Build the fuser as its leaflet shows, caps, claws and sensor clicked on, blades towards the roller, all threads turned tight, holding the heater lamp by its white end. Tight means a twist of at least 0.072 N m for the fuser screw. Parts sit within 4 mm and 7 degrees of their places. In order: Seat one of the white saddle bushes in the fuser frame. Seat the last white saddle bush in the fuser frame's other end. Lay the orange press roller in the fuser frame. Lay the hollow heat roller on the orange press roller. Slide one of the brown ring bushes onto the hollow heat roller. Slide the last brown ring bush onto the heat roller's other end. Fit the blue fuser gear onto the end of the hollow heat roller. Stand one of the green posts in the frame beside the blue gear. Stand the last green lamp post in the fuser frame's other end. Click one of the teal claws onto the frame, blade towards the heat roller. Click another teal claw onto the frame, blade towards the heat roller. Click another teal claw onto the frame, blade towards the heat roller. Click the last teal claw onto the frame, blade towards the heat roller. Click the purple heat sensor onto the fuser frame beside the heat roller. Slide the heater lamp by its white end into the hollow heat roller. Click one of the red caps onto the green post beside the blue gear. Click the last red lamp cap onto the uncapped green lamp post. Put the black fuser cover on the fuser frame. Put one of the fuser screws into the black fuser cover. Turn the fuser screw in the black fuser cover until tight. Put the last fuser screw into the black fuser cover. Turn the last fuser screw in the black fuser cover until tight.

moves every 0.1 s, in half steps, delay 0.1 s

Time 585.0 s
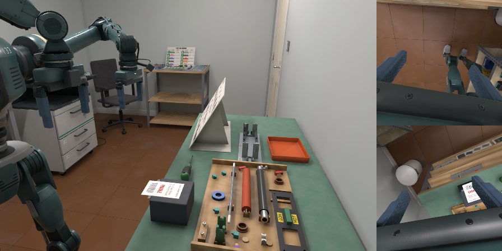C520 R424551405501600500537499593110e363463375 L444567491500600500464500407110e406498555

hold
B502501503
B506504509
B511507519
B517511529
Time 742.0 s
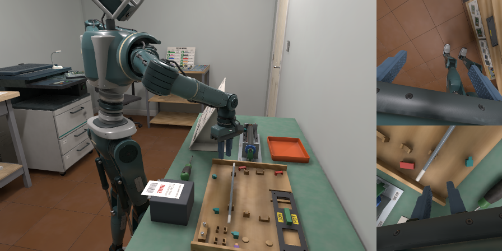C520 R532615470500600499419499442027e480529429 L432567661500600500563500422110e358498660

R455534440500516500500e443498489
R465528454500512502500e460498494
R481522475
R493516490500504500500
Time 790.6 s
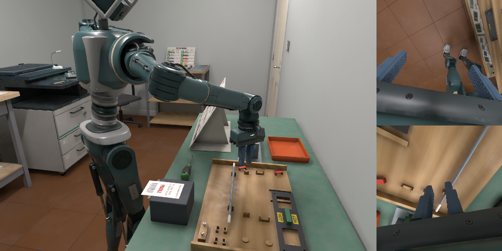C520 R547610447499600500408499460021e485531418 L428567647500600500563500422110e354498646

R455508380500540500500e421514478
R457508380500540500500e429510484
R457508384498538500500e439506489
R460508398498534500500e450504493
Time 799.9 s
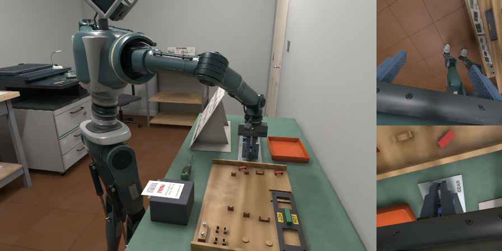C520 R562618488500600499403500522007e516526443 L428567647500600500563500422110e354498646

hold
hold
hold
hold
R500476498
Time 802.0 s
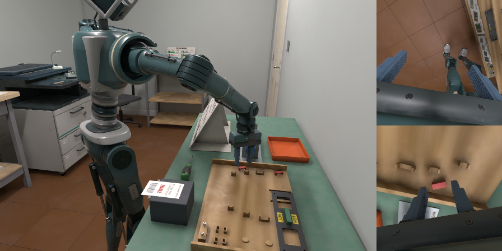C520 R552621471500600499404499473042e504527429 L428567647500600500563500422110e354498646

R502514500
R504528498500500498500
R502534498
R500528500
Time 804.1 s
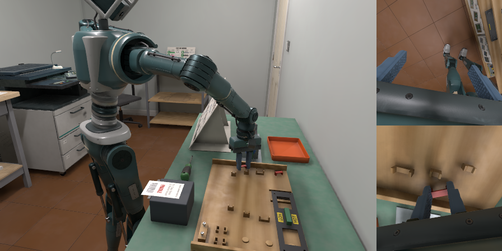C520 R552625471500600499404500474027e506527431 L428567647500600500563500422110e354498646

R511454517500512500500
R518464529500522500500
R529464546500536500500
R535460558500546500500
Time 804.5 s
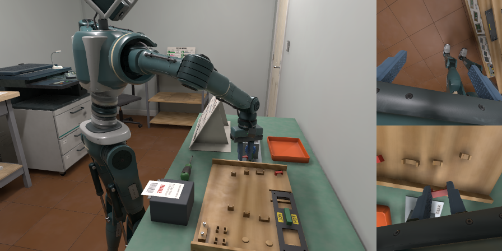C520 R554616474501600499402500482027e504527430 L428567647500600500563500422110e354498646

R533464560500546500500
R529472552500540500500
R522486539500528500500
R515500525500520500500
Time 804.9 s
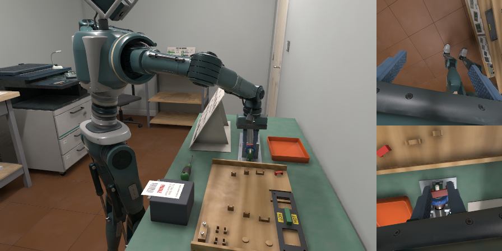C520 R561609486501600499401501514027e511526437 L428567647500600500563500422110e354498646

R507518514
R502526504
R500522500500500500500
hold
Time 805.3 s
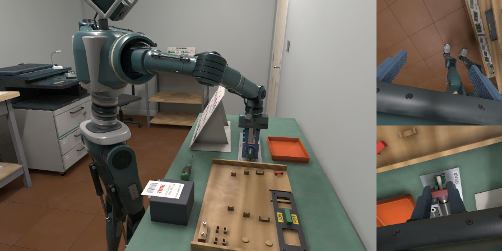C520 R563611490500600499403501523027e515526441 L428567647500600500563500422110e354498646

hold
hold
R500508502
R500516506
R500520506
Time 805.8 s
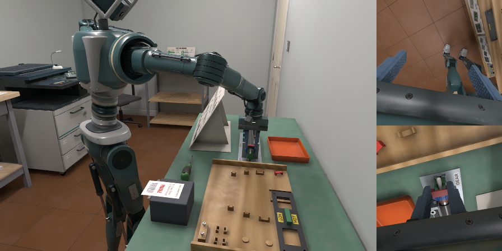C520 R563613490500600499403501523027e515527441 L428567647500600500563500422110e354498646

R500516502
R500514500
R500512500
R500508500
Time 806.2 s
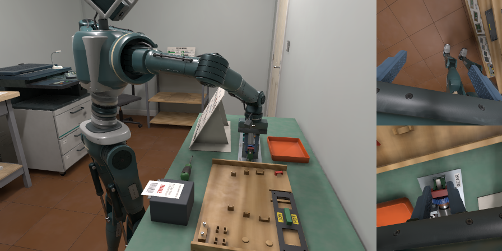C520 R563617491500600499403501523027e516527443 L428567647500600500563500422110e354498646

hold
hold
R500510498
R500516498
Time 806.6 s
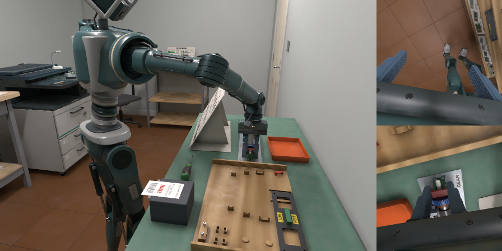C520 R563617491501600499403501523027e516528443 L428567647500600500563500422110e354498646

R500516498
R500516498500500502500
R500508498
R500502498
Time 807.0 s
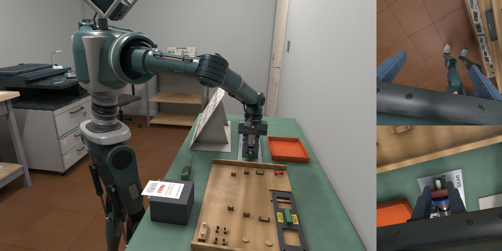C520 R563618491500600500403500523027e517528444 L428567647500600500563500422110e354498646

R500498498
R500494500
hold
R500496500
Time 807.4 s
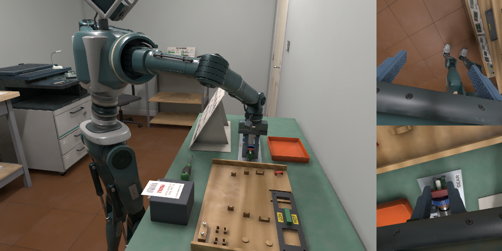C520 R563617490500600500403500523027e516528443 L428567647500600500563500422110e354498646

hold
hold
hold
R500502500
R500506500500500500510
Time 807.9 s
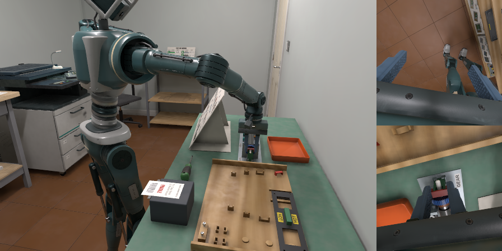C520 R563617490500600500403500523027e516528443 L428567647500600500563500422110e354498646

R500506500500500500508
hold
hold
hold
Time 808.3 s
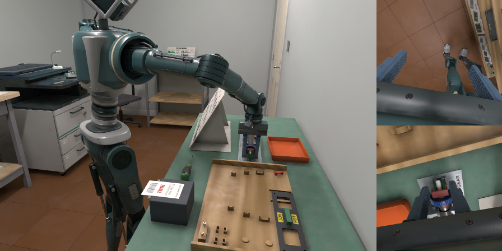C520 R563618490500600500403500523035e516528443 L428567647500600500563500422110e354498646

hold
R500482500
R500466500
R500458500
R502462496500498500507
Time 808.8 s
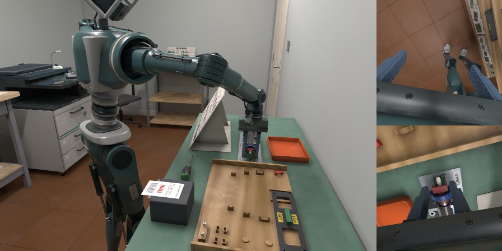C520 R563613490500600500403500523035e516527442 L428567647500600500563500422110e354498646

R511476473500494500500
R521494445500488500500
R531510414500480500500
R538520394500474500500
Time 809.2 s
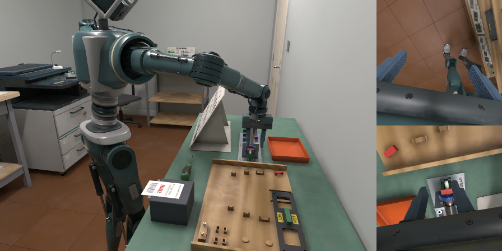C520 R566609483500600500401500516042e513526439 L428567647500600500563500422110e354498646

R544526385500472500500
R544526387500472500500
R537524404498474500500
R530520422498478500500
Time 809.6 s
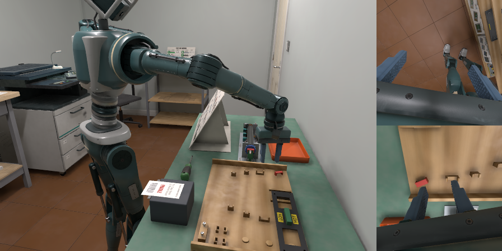C520 R574614459500600500400500497042e510527436 L428567647500600500563500422110e354498646

R525524439500484498500e513502515
R519530447500488498500
R518528459500490498500
R512526467498492500500
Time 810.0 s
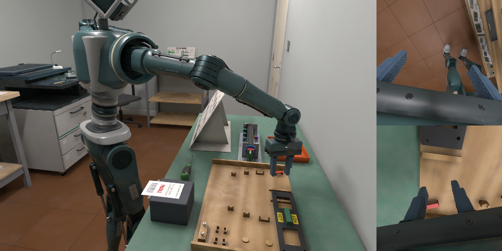C520 R579620447500600500401500486042e513528439 L428567647500600500563500422110e354498646

R507514484500494500500
R502504494
hold
hold
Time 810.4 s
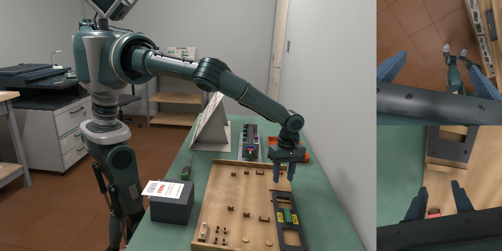C520 R580622443500600500402500482042e515530441 L428567647500600500563500422110e354498646

B501501500
B506505500
B516513500
B526521500
B531525500
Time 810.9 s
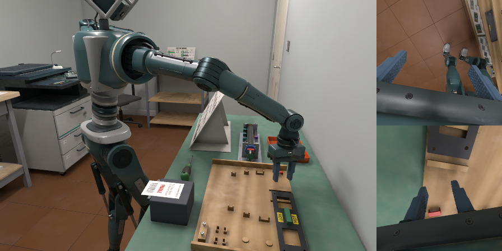C520 R581622446500600500402500482042e515530445 L429566649500600500563500422110e355498649

B528524500
B520518500
B509508500
hold
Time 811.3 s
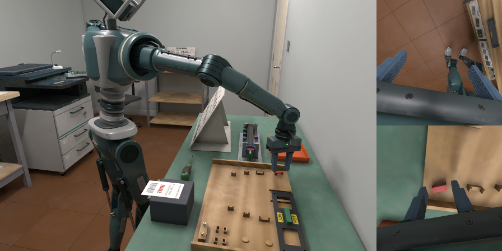C520 R584622462500600500402500482042e518530459 L432567665500600499563500422110e358498664

hold
hold
hold
hold
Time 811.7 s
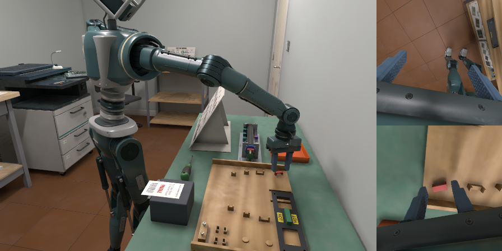C520 R584622461500600500402500482042e519530460 L432566665500600500563500422110e358498664

hold
hold
R500506500
R500514500
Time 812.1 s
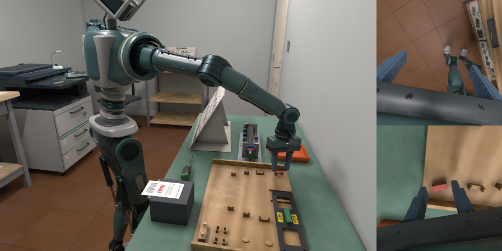C520 R584622462500600500402500482042e519530460 L432567665500600500563500422110e358498664

R500522500
R500526500
R500518500
hold
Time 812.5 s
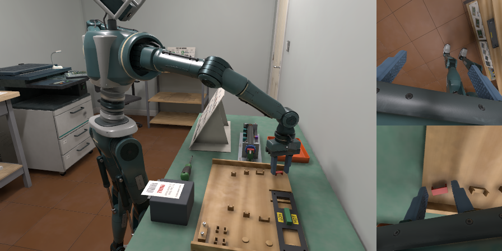C520 R584626462500600500402500482042e520532462 L432567665500600500563500422110e358498664

hold
R500498500500498500460
R500500500500498500460
R500500500500500500460
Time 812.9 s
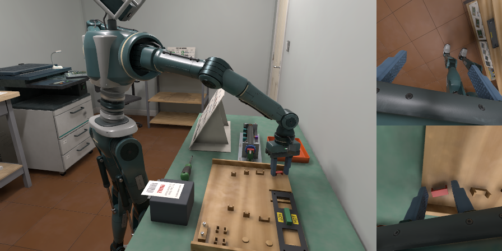C520 R584627462500600500402500482040e520532462 L432567665500600500563500422110e358498664

hold
hold
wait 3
R500490500
R500482500
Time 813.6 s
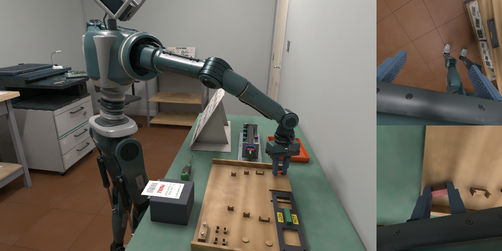C520 R584627462500600500402500482027e520532462 L432567665500600500563500422110e358498664

R500478500
R500480504500498500500
R501472516500488500500
R498464530498476500500
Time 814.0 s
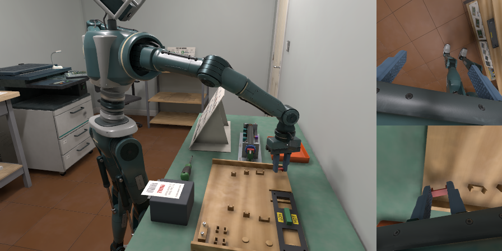C520 R584623462500600500402500481027e519530460 L432567665500600500563500422110e358498664

R497466550500464500500
R498474566500452500500
R497482582500440500500
R495484596500430500500
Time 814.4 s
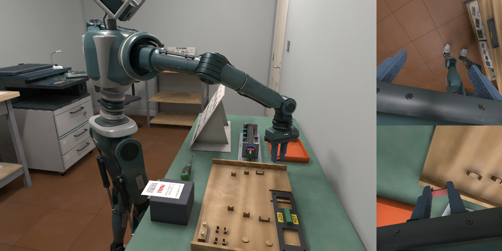C520 R584616471500600500409500458027e518528458 L432567665500600500563500422110e358498664

R496484602500426502500
R496484604500424502500
R496486604502424500500e526492539
R496486604502424500500
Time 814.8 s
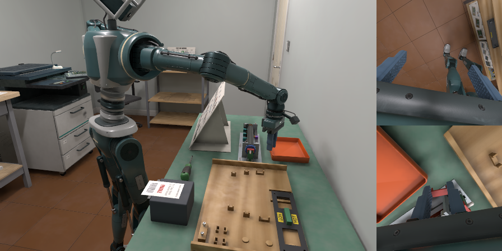C520 R583613492500600499443499418027e521528463 L432567665500600500563500422110e358498664

R496486602500426500500
R494486603500426500500
R494486603500424500500
R496486602500424500500
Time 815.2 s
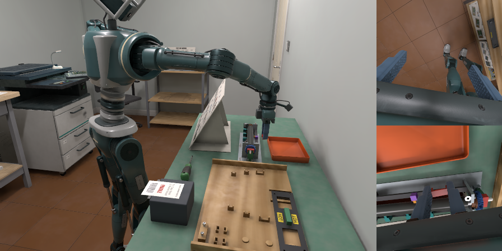C520 R582610514500600499494499400027e527526472 L432567665500600500563500422110e358498664

R496488602500424500500
R496486602500424500500
R496486602500424500500
R496486602500426500500
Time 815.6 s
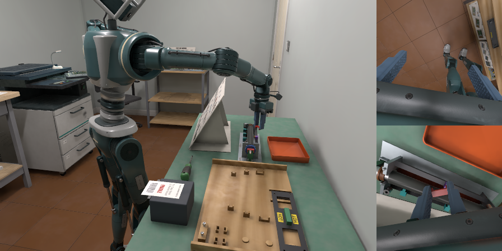C520 R581607536500600499548499412027e532527486 L432567665500600500563500422110e358498664

R495490596500430500500
R497492590500434500500e508500578
R496504576500442500500e504504572
R498516566502452500500
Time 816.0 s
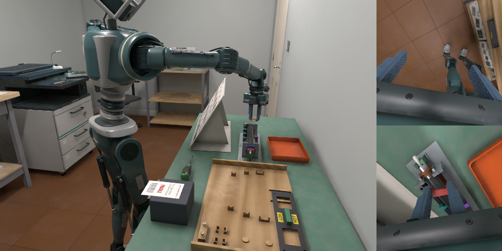C520 R580605556500600499585500448027e535527502 L432567665500600500563500422110e358498664

R497524550502462500500
R500524538500472500500
R501522520500484500500
R500518508500494500500
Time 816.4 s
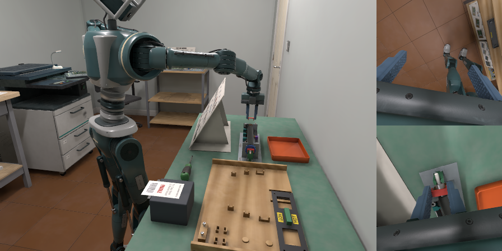C520 R580609568500600499597500474027e534530513 L432567665500600500563500422110e358498664

R500510500
hold
hold
hold
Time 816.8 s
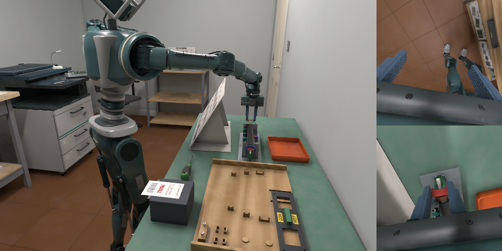C520 R580611569500600499597500477027e534532515 L432567665500600500563500422110e358498664

R500508498
R500514496500498500500
R500516494
R500514496498500498500
R500514496
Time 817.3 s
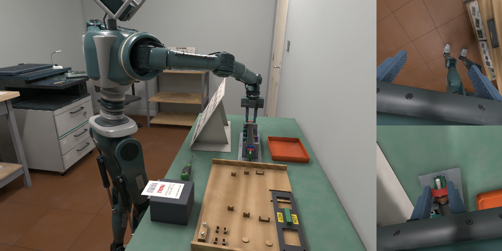C520 R580614568500600499598500478027e534533515 L432567665500600500563500422110e358498664

R498514500
R500514500
R500512500
R500508500
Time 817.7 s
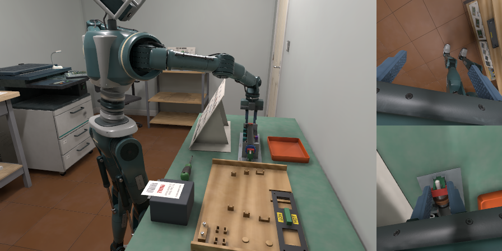C520 R580616568501600498597499478027e534534515 L432567665500600500563500422110e358498664

hold
hold
R500498500
R500490500
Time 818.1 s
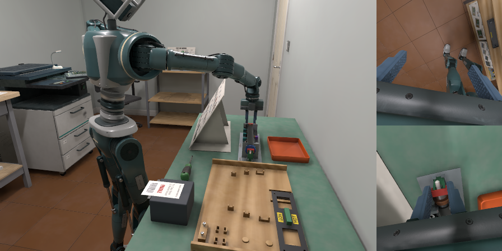C520 R580616568501600498597499478027e534535516 L432567665500600500563500422110e358498664

R500492500
R500502500
hold
hold
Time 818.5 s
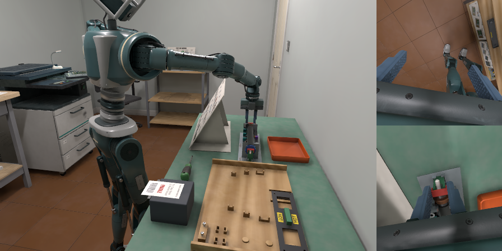C520 R580616568501600498597499478027e534534515 L432567665500600500563500422110e358498664

hold
hold
R500506500
R500514500
R500516500
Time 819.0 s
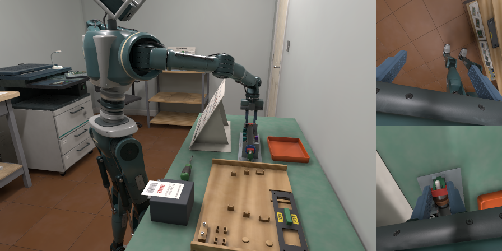C520 R580616568501600498597499477027e534534515 L432566665500600500563500422110e358498664

R500520500
R500520498
hold
R500514498
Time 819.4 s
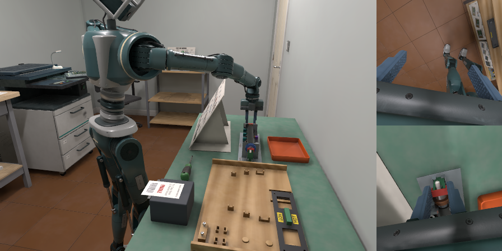C520 R580617568501600498597499477027e533535516 L432567665500600500563500422110e358498664

R500508498
R500502500
R500500500
R500500500
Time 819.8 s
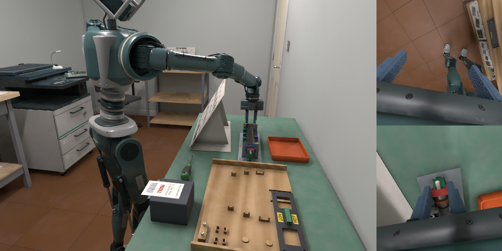C520 R580616568501600498597499478027e534535516 L432567665500600500563500422110e358498664

R500500500
hold
hold
R500490500
R500480500
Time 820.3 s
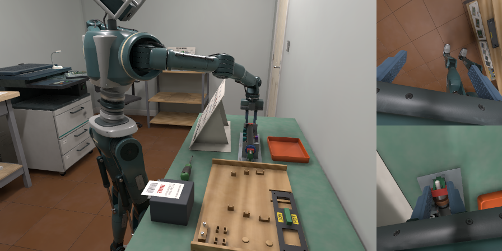C520 R580616568501600498597499478027e534535515 L432567665500600500563500422110e358498664

R500482500
hold
hold
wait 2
R500504500
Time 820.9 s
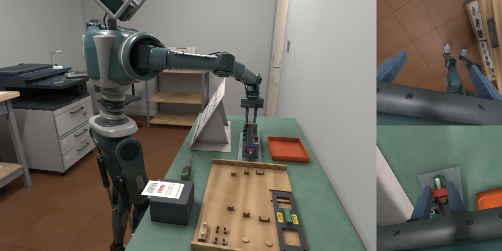C520 R580614568501600498597499478027e534533514 L432567665500600500563500422110e358498664

R500508500
R500512500502498502500
R500512500
R500514500500500500500
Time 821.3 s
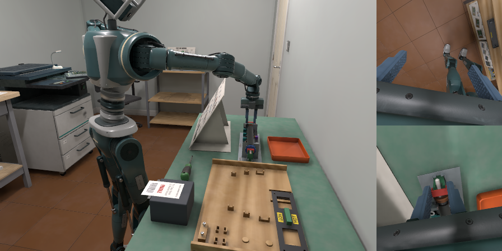C520 R580615568500600499598500478027e534534515 L432567665500600500563500422110e358498664

R500512502
hold
hold
hold
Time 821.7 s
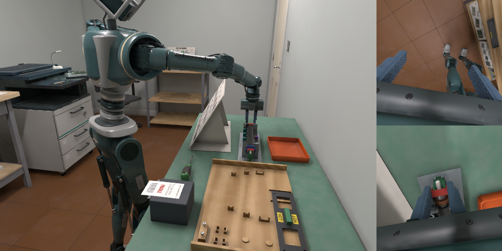C520 R580616568500600498598499478027e534535516 L432566665500600500563500422110e358498664

R500496502
R498488502
R500492502
R500502500
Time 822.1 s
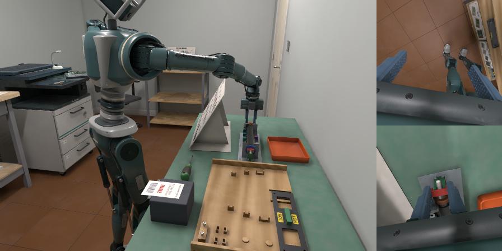C520 R580615568500600499598499478027e534534515 L432567665500600500563500422110e358498664

hold
hold
hold
R500508500
R500514500
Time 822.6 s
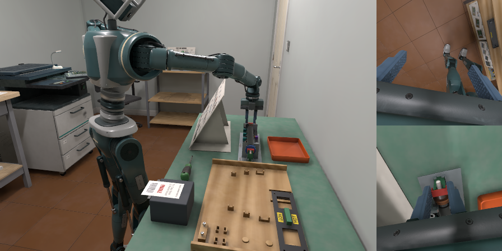C520 R580616568500600499598500478027e534534515 L432567665500600500563500422110e358498664

R500518500
R500518498
R500518498
hold
